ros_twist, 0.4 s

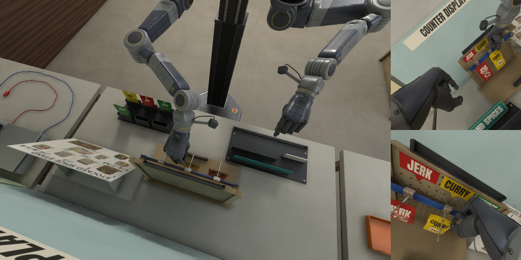R 690 -4 204, 13 11 -98, 98 -15 12, 0, tips 15 39 124, 17 52 125, 7 45 63, -10 43 56, -22 42 51. L 515 294 296, 41 -10 -91, -88 23 -42, 9, tips 15 -30 124, 15 -64 126, 6 -44 74, -10 -40 66, -22 -39 60. Base. Camera 870 99 874, -42 -13 -90, -29 96 0

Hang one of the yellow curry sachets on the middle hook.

right_twist: {linear: {x: 0.001, y: 0.001, z: 0.004}, angular: {x: 0.02, y: 0.01, z: 0.00}}
right_gripper: {position: 0.000}
right_thumb: {thumb_x: -0.005, thumb_y: -0.031, thumb_z: 0.008}
right_index: {index_x: -0.003, index_y: 0.028, index_z: 0.008}
right_middle: {middle_x: 0.000, middle_y: 0.000, middle_z: 0.000}
right_ring: {ring_x: 0.000, ring_y: 0.000, ring_z: 0.000}
right_little: {little_x: 0.000, little_y: 0.000, little_z: 0.000}
left_twist: {linear: {x: 0.000, y: 0.000, z: 0.000}, angular: {x: 0.00, y: 0.00, z: 0.00}}
left_gripper: {position: 0.009}
left_thumb: {thumb_x: 0.000, thumb_y: 0.000, thumb_z: 0.000}
left_index: {index_x: 0.000, index_y: 0.000, index_z: 0.000}
left_middle: {middle_x: 0.000, middle_y: 0.000, middle_z: 0.000}
left_ring: {ring_x: 0.000, ring_y: 0.000, ring_z: 0.000}
left_little: {little_x: 0.000, little_y: 0.000, little_z: 0.000}
cmd_vel: {linear: {x: 0.000, y: 0.000}, angular: {z: 0.000}}
